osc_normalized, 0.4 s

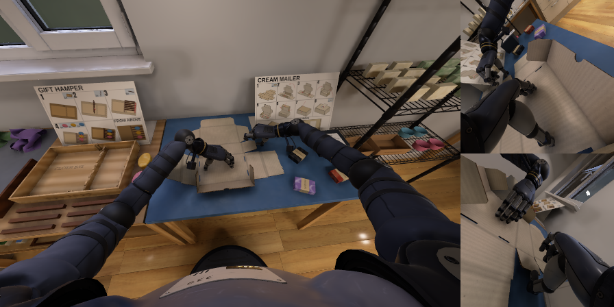R 631 -158 33, 24 40 -88, 13 89 44, 28, tips 16 17 107, 16 77 108, 6 43 74, -10 40 66, -22 39 60. L 511 10 14, 2 -4 -100, -5 100 -4, 96, tips 16 15 121, 21 -106 124, 4 -105 125, -13 -107 121, -29 -104 102. Base. Head -5 52. Camera 120 -8 609, 62 -5 -79, -9 -100 0

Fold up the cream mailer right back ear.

[-0.006, 0.115, 0.117, -0.155, 0.028, 0.006, 0.45, 0.000, 0.000, 0.000, 0.000, 0.000, 0.000, 0.000, 0.000, 0.000, 0.000, 0.000, 0.000, 0.000, 0.000, 0.000, 0.000, 0.000, 0.000, 0.000, 0.000, 0.000, -0.86, -0.008, 0.005, -0.001, 0.000, 0.000, 0.000, 0.004, -0.006, 0.004, 0.000, 0.000, 0.000, 0.000, 0.000, 0.000, 0.000, 0.000, 0.000, 0.000, 0.000]
